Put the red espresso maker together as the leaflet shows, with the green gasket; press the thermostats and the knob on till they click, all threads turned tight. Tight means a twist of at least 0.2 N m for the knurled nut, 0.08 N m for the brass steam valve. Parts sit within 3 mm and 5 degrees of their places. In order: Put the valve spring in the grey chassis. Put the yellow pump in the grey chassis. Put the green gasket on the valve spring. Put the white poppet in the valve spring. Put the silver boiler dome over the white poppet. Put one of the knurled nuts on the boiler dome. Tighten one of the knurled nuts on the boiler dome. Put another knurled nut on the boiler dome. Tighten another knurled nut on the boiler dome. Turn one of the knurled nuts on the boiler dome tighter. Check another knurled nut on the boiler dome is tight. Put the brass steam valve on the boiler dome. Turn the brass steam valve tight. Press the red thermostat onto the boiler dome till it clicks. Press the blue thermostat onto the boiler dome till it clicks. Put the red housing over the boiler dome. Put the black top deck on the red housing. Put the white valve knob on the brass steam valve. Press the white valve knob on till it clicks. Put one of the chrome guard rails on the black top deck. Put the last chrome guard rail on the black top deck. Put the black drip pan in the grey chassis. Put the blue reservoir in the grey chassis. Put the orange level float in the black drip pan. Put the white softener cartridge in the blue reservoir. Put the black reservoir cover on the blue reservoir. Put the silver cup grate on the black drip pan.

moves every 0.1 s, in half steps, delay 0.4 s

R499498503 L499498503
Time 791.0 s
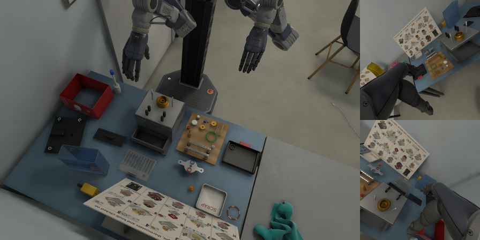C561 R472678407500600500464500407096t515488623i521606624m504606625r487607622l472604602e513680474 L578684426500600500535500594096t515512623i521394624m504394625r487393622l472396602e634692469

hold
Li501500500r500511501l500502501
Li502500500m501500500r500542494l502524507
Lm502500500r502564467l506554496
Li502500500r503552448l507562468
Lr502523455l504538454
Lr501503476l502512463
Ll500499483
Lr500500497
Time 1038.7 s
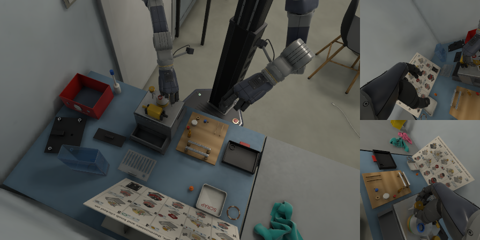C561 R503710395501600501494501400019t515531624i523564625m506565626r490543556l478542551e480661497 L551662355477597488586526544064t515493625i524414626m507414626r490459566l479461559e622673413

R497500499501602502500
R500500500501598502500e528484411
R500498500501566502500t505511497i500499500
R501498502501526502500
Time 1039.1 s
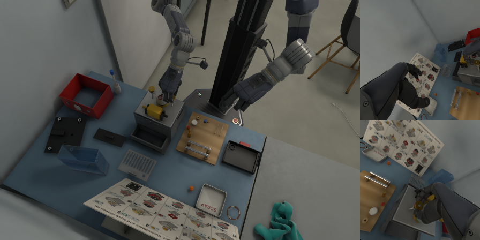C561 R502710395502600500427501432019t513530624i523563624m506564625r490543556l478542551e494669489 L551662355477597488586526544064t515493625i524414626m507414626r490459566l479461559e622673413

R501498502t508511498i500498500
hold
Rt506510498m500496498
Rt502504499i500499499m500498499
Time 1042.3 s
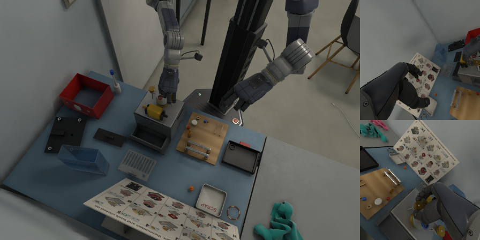C561 R502710395500600500485500401022t515528624i524564626m506565625r490540566l478539559e486666497 L551662355477597488586526544064t515493625i524414626m507414626r490459566l479461559e622673413

Rt503530489i497485495m499487494
Ri497485495m499487494r500500497l501501497
R499498503500502500500t504526490r500500497
Rt504519494i498489497m500491497l501500498
Rt504522493i498487496m500489496r500500497l500500498
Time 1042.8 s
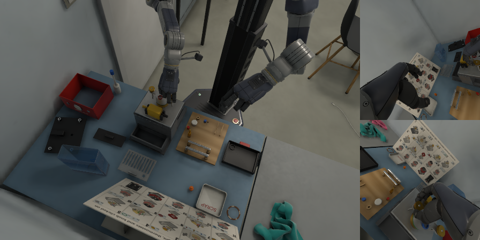C561 R503710395500600500484500401018t515530624i524562625m506564625r490540564l479539558e486666497 L551662355477597488586526544064t515493625i524414626m507414626r490459566l479461559e622673413

R499498503500502500500t504525491i497486495m500488495l500500498
R499498503500510500500t504528489i497484494m500487494r500501497l500500498
R499498503500520500500r500501497l500501498
R499498503500524500500t505528489l500501498
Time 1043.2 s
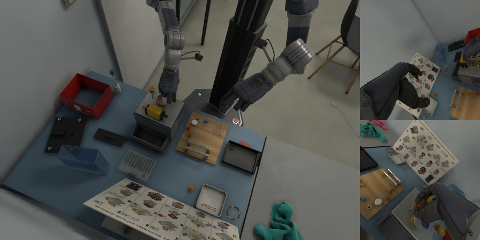C561 R503710395500600500484500401018t514530624i524562626m506564625r490540561l479540555e486666497 L551662355477597488586526544064t515493625i524414626m507414626r490459566l479461559e622673413

R501498502500524500500i497485494r500501498l500501498
R499498503500516500500
hold
R499498503500502500500i497486495m499486494r500502499
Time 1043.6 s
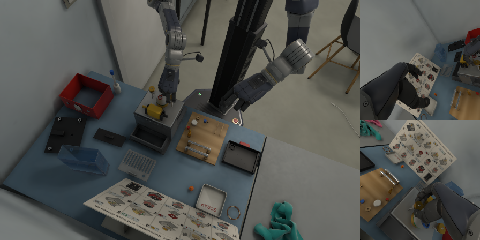C561 R503710395501600500474500404017t514531624i525562626m506564625r490541558l478541553e489667496 L551662355477597488586526544064t515493625i524414626m507414626r490459566l479461559e622673413

Re494496497
R498498504
hold
hold
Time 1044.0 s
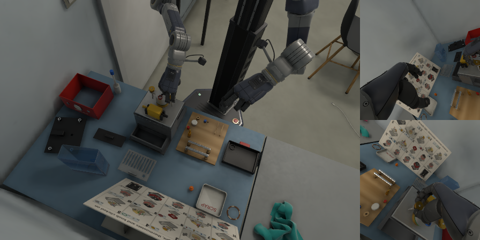C561 R503710395501600500465501406017t515531624i524561625m506564625r490542556l478541551e490668495 L551662355477597488586526544064t515493625i524414626m507414626r490459566l479461559e622673413

hold
hold
hold
hold
R498498504498506501500
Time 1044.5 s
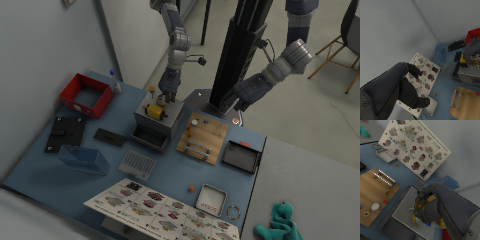C561 R503710395501600500465501406017t515531624i524561625m506564625r490543556l478541551e490668495 L551662355477597488586526544064t515493625i524414626m507414626r490459566l479461559e622673413

R496498505498514501500
R496498505500514500500
R496498505501514502500
R496498505501520502500
R496498505500524500500
R496498505500516500500
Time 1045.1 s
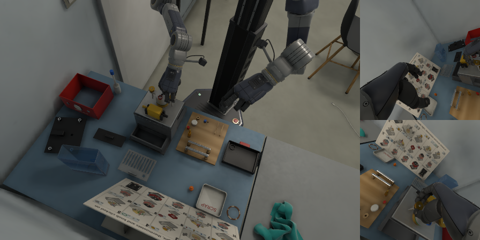C561 R503710395501600500459500409017t515531624i525561625m506564625r490543556l478541551e491669495 L551662355477597488586526544064t515493625i524414626m507414626r490459566l479461559e622673413

hold
hold
hold
hold
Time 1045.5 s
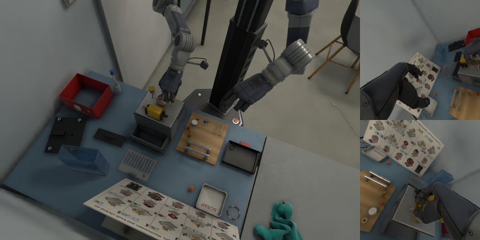C561 R503710395501600500447500416017t514531624i525560625m506564625r490543556l478541551e493669493 L551662355477597488586526544064t515493625i524414626m507414626r490459566l479461559e622673413

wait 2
R496498505500508500500
R494498506500514500500
R494498506500514500500
R494498506501514502500
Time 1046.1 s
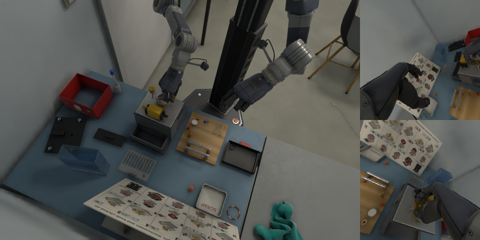C561 R503710395501600500446500416017t514531624i525560625m506564625r490543556l478541551e493669493 L551662355477597488586526544064t515493625i524414626m507414626r490459566l479461559e622673413

R494498506501520502500t506528489
R494498506500524500500
R494498506500516500500
hold
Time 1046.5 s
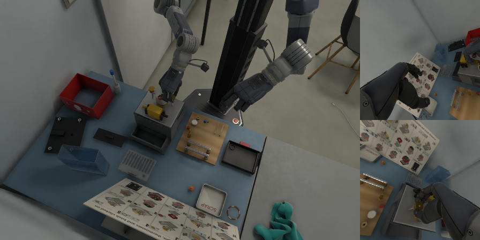C561 R503710395501600500439500420017t514531624i525561625m506564625r490543556l478541551e494670491 L552662355477597488586526544064t515493625i524414626m507414626r490459566l479461559e622673413

hold
R498498504t504521492i497489496m500489495
R499498503501500502500t501507498i499496499m500496499
Rt500499500i500501500m500501500
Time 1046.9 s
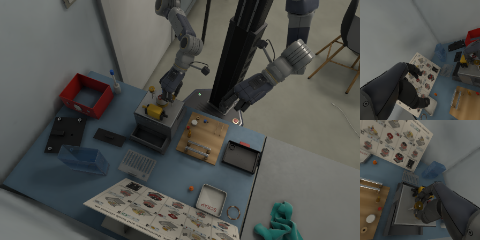C561 R503710395501600500430500428017t515531624i525561625m506564625r490543556l478541551e495670489 L551662355477597488586526544064t515493625i524414626m507414626r490459566l479461559e622673413

R498498504500498500500t500498500i500502500m500502500
Rt500497500i500504500m500503500
Rt500497500i500504500m500504500
R501500502500494500500t500497500i499507500m500503500r500498504l500500503e491496500
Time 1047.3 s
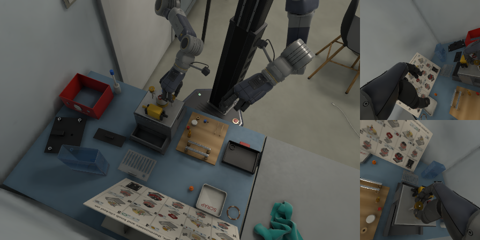C561 R503710395500600500430500428019t515529624i525561626m506565626r490543556l478541551e495669489 L551662355477597488586526544064t515493625i524414626m507414626r490459566l479461559e622673413

R501500502500482500500i499505500m500501500l500499503e487496510
R500500504500460500500i499502500r500498507l501498506
R501500506500440500500r500500504l500499503
R500498504499430498500r500500502l500500503e463484532
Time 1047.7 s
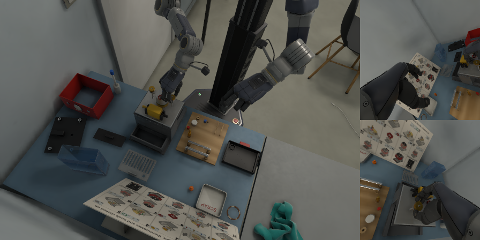C561 R502710395500600500431500427026t515526624i525565626m506568625r490543556l478541551e494669489 L551662355477597488586526544064t515493625i524414626m507414626r490459566l479461559e622673413

R498496504499434498500r500500502l500500502
R498498504500460500500
hold
Rr500500502l501500501
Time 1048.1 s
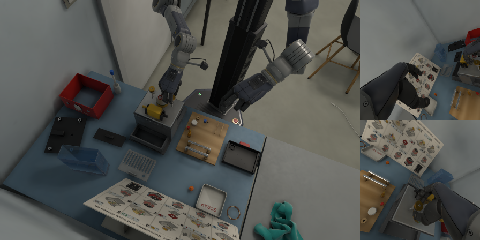C561 R503711395500600501461501408029t515525624i524569626m506569625r490541562l478540556e489668496 L551662355477597488586526544064t515493625i524414626m507414626r490459566l479461559e622673413

R504498502499500498500
hold
Rr500499501l500500501
Rt500504500i500495500m500496500
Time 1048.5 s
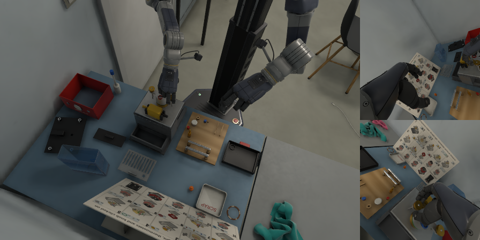C561 R502710395500600501485501401029t515525624i524569626m506569625r490541564l478539558e486665497 L551662355477597488586526544064t515493625i524414626m507414626r490459566l479461559e622673413

Rt500505500i500494500m500495500
Ri500494500m500495500
Rt500504500i500499500
Rt501504499i499496499m500497499
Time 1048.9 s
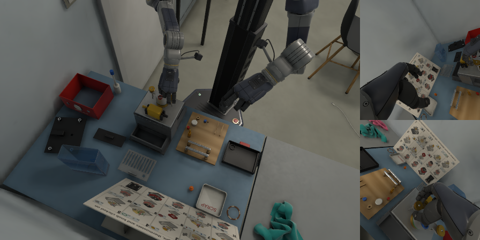C561 R503710395501600500485500401029t515525624i524568626m506569625r490540566l479539559e486666497 L551662355477597488586526544064t515493625i524414626m507414626r490459566l479461559e622673413

R502500503500502500500t502516495i498491497m500492496r500500498l500500498
Rt503526490i498486495m500487494r500500497
Rt503528489i498484495m500486494l501500497
Rm499486494r500500497
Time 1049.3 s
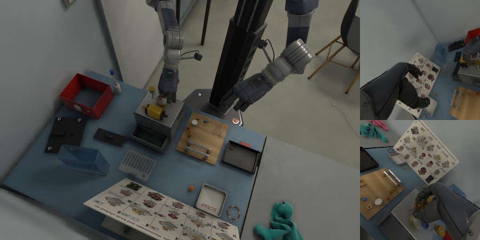C561 R502710395501600500485500401021t515529625i524564626m506565626r490540566l479539560e486666497 L551662355477597488586526544064t515493625i524414626m507414626r490459566l479461559e622673413

Ri497485495m499485494r500500497l501501498
R499498503l500500498
Rr500500497l500500498
R499498503500504500500
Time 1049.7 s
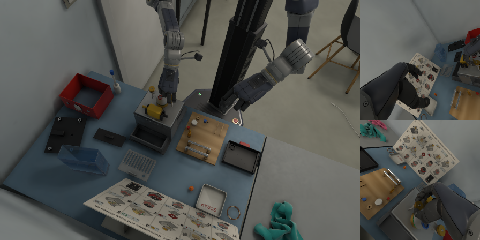C561 R503710395501600500484500401017t516531624i525562625m506564625r491540563l479540557e486666497 L551662355477597488586526544064t515493625i524414626m507414626r490459566l479461559e622673413

R499498503500512500500t502527489r500500497l500501498
R499498503500520500500
R499498503501524502500
R498498501501524502500r499501499l500501498
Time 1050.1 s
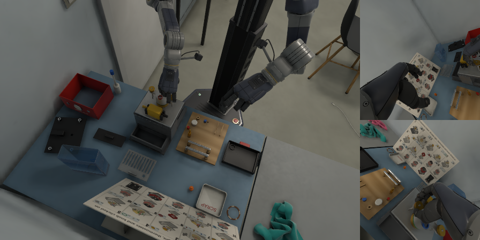C561 R503710395501600500481500402017t515531624i525562625m505563625r491540560l479540554e486666497 L551662355477597488586526544064t515493625i524414626m507414626r490459566l479461559e622673413

R498498501498516501500
hold
Rt506527489r500501499
hold
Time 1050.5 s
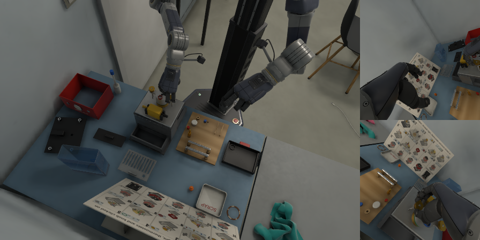C561 R503710395501600500466501406017t512531624i525561625m505563625r490540558l479541552e490668496 L551662355477597488586526544064t515493625i524414626m507414626r490459566l479461559e622673413

hold
R498498504500506500500t507527489r500502499
R498498504500512500500
R498498504500514500500
R498498504500514500500
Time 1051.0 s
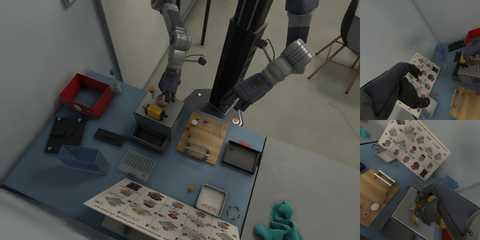C561 R503710395500600500464500407017t513531624i525561625m505563625r490541557l478542551e491668496 L551662355477597488586526544064t515493625i524414626m507414626r490459566l479461559e622673413

R498498504500520500500e501498486
R497498502501524502500
R497498502501516502500
R498498504500506500500t509527489
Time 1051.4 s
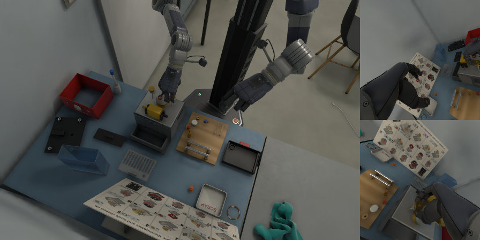C561 R503710395501600500456500410016t513531624i525561625m505563625r490543556l478542551e492669495 L551662355477597488586526544064t515493625i524414626m507414626r490459566l479461559e622673413

hold
hold
R498498504500506500500
R498498504500514500500t510528489i496486494
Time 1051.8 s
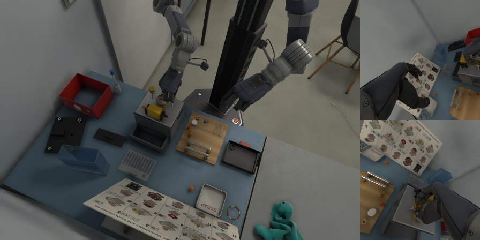C561 R503710395500600500446500416016t512531624i525561625m506563625r490543556l478542551e493669493 L551662355477596488586526544064t515493625i524414626m507414626r490459566l479461559e622673413

R498498504500514500500
R498498504500514500500
R498498504500520500500
R498498504500524500500
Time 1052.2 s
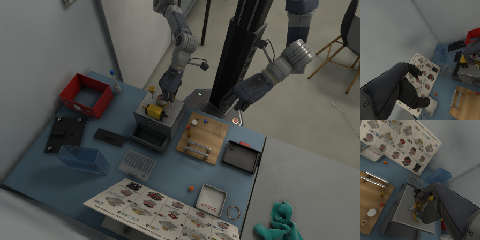C561 R503710395501600500442500419016t512531624i525561625m506563625r490543556l478542551e494669492 L551662355477597488586526544064t515493625i524414626m507414626r490459566l479461559e622673413

R499498503500516500500
hold
hold
hold
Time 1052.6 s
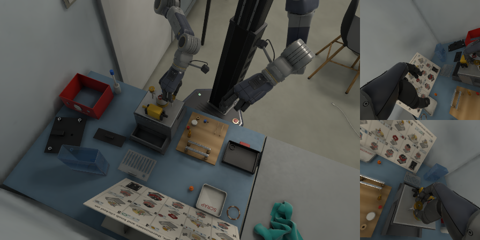C561 R503710395501600500431500427017t513531624i524562625m506563625r490543556l478542551e495669489 L551662355477597488586526544064t515493625i524414626m507414626r490459566l479461559e622673413

Rt511528489m500487494
hold
hold
hold
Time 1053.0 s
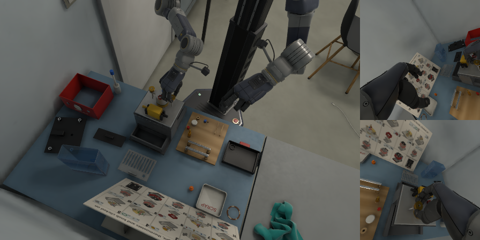C561 R503710395501600500430500429017t513531624i524562625m506563625r490543556l478542551e495669489 L551662355477597488586526544064t515493625i524414626m507414626r490459566l479461559e622673413

hold
hold
hold
hold
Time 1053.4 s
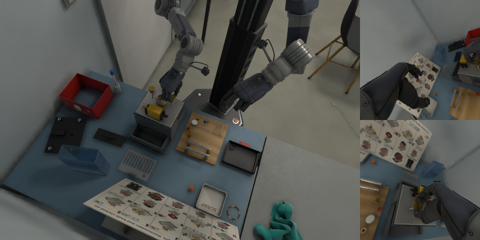C561 R502710395501600500430500429017t515530624i524562625m506563625r490543556l478542551e495669489 L551662355477597488586526544064t515493625i524414626m507414626r490459566l479461559e622673413

Rt508527489i498486495
Rt504513496i499493498m500494498
R501498502500500500500t500499500i499500500m500501500
Rt500498500i499502500m500502500
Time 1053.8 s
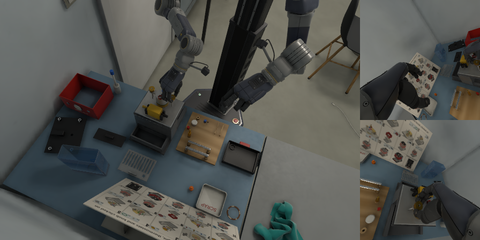C561 R502710395501600500430500429017t515530624i524562625m506563625r490543556l478542551e495669489 L551662355477597488586526544064t515493625i524414626m507414626r490459566l479461559e622673413

Rt500498500i499503500m500503500
R501500502500500500500t501497500i500504500m500504500
R501500502500498500500t501496500i500505500m500504500r500499502l500499501
R502498503500492500500r500499504l501497503
R502498503500482500500t500499500i500502500r500497505l500498505
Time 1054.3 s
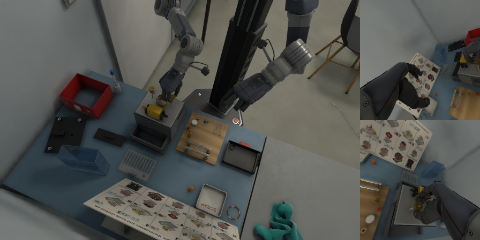C561 R502710395501600500430500429023t515527624i523565625m506565625r490543556l478542551e495669489 L551662355477597488586526544064t515493625i524414626m507414626r490459566l479461559e622673413

R500500504500460500500r500499506l500499503e483498526
R500500504500438500500l500500502
R498498505500430500500r500501503l501500502
R498498505499434498500r500500502e458478524
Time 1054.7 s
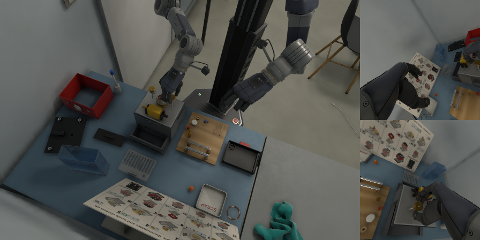C561 R503710395501600500439501421030t515524624i523569625m506569625r490541560l478539555e495669490 L551662355477597488586526544064t515493625i524414626m507414626r490459566l479461559e622673413

R499498503497460499500r500500502l500500502
Rl500500502
R502500503500498500500r500499501
hold
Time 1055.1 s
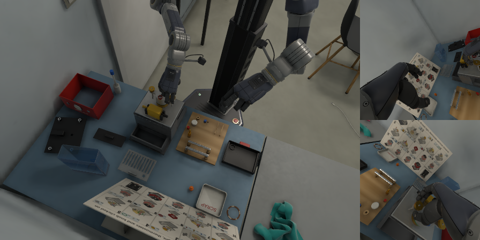C561 R502710395500600500482500402030t515525624i523569625m506569625r490541564l479539557e487667497 L551662355477596488586526544064t515493625i524414626m507414626r490459566l479461559e622673413

R501498502l500500501
Rt500503500i500496500m500496500
Rt500504500i500495500m500495500
Ri500495500m500495500
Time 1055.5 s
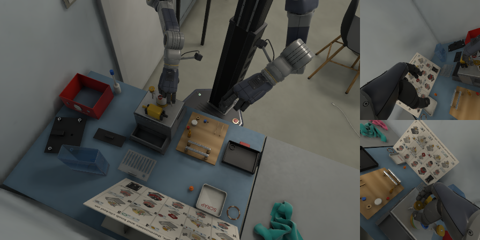C561 R502710395500600500485500401030t515525624i523569625m506569625r490540566l479539559e486666497 L551662355477597488586526544064t515493625i524414626m507414626r490459566l479461559e622673413

Rt499504500i500495500m500495500
Rt499504500i500499500m500499500
R502500503t499500500i500499500
Rt501511497i499494498m500494497r500501499l501500499
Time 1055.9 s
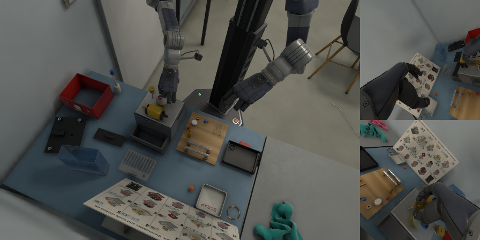C561 R502710395500600500485500401022t516528624i524565626m506565626r490540566l478539560e486666497 L551662355477597488586526544064t515493625i524414626m507414626r490459566l479461559e622673413

R502500503500502500500t503521493i498488496m500488495r500500497l501500497
Rt503528489i498484494m499485493
Rr500500497l501500497
Rt503527489i498485495m499485494r500500497l501500497
hold
R501498502500502500500r500500497l500500498
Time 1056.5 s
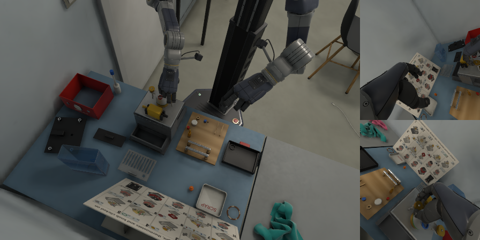C561 R502710395500600500484500401018t515530624i523563625m506563625r490540564l479539558e486666497 L551662355477597488586526544064t515493625i524414626m507414626r490459566l479461559e622673413

R501498502500512500500r500500497l500500498
R501498502500522500500
R501498502500524500500
R501498502500522500500t505527489r499501498l500501499
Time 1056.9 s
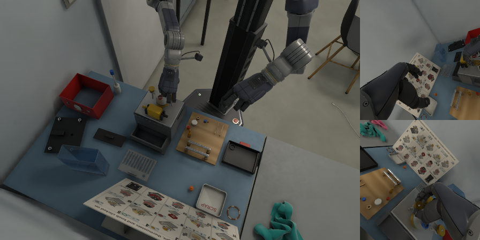C561 R502710395500600500483500401017t515531624i524562625m505563625r491540560l480539554e487666497 L551662355477597488586526544064t515493625i524414626m507414626r490459566l479461559e622673413

R499498503500514500500
R499498503500506500500
Rt508527489m500485493r500502499l500501499
hold
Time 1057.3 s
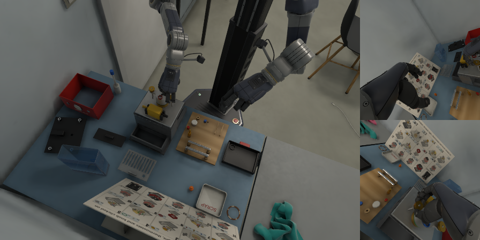C561 R503710395500600500467500406017t512531624i524561625m505563625r491540558l479539553e490668496 L551662355477597488586526544064t515493625i524414626m507414626r490459566l479461559e622673413

hold
hold
hold
Rt508528489r499501499l500501500
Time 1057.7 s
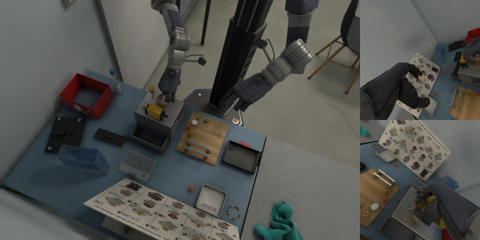C561 R503710395500600500465500406017t513531624i525561625m506563625r490542556l478541551e491668496 L551662355477597488586526544064t515493625i524414626m507414626r490459566l479461559e622673413

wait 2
R499498503500508500500
R499498503500514500500t509528489i497486495
R499498503500514500500
R499498503500514500500
R499498503500520500500
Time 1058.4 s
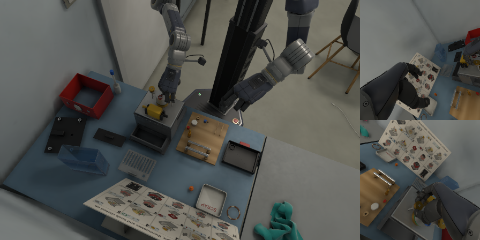C561 R502710395500600500462500408017t513531624i525561625m506563625r489543556l478542551e491668495 L551662355477597488586526544064t515493625i524414626m507414626r490459566l479461559e622673413

R499498503500524500500t510528489
R499498503500516500500
Rt511529489
hold
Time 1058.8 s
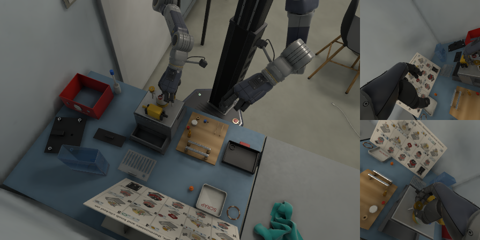C561 R502710395501600500450501413017t513530624i525561625m506563625r489543556l478542551e493669494 L551662355477597488586526544064t515493625i524414626m507414626r490459566l479461559e622673413

hold
R499498503500508500500t512529488e495498491
R499498503500514500500e498498488
R501498502500514500500
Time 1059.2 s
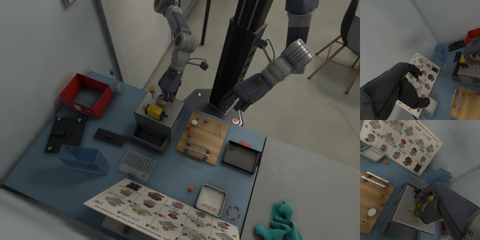C561 R502710395501600500447501415017t513530624i525561625m506563625r489543556l478542551e494670493 L551662355477597488586526544064t515493625i524414626m507414626r490459566l479461559e622673413

R501498502500514500500
R501498502500520500500
R499498503500524500500t513529488i496486495
R501496502498516501500
